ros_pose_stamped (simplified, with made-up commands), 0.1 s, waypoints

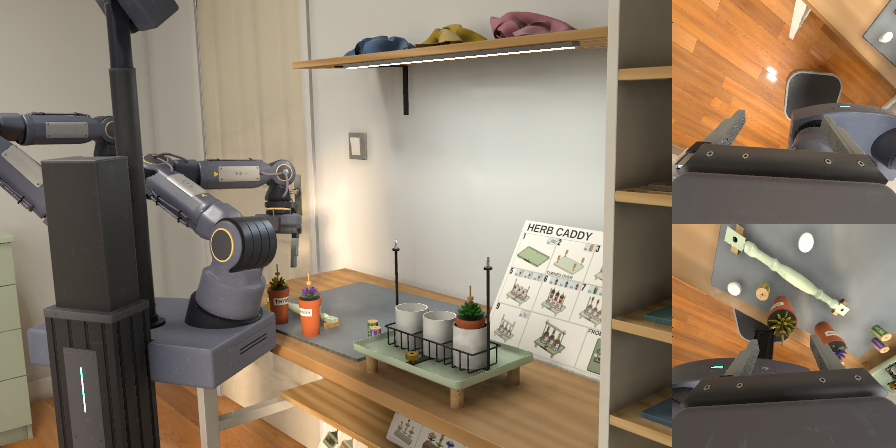R 352 -121 165, -22 -4 -98, 14 -99 1, 74. L 222 271 288, 0 0 -100, 0 -100 0, 110. Base. Camera -1239 -980 564, 90 39 -17, 39 -92 -4
right_pose: {position: {x: 0.3517, y: -0.1210, z: 0.1651}, orientation: {x: 0.991, y: 0.071, z: -0.109, w: 0.010}}
right_gripper: {position: 0.0740}
left_pose: {position: {x: 0.2216, y: 0.2709, z: 0.2877}, orientation: {x: -1.000, y: 0.000, z: 0.001, w: 0.000}}
left_gripper: {position: 0.1100}
base: {forward: 0.0000, left: 0.0000, turn_left: 0.000}

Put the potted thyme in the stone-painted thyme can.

right_pose: {position: {x: 0.3537, y: -0.1168, z: 0.1427}, orientation: {x: 0.992, y: 0.071, z: -0.105, w: 0.007}}
left_pose: {position: {x: 0.2217, y: 0.2704, z: 0.2879}, orientation: {x: -1.000, y: 0.000, z: 0.001, w: 0.001}}
base: {forward: -0.0003, left: -0.0005, turn_left: 0.000}
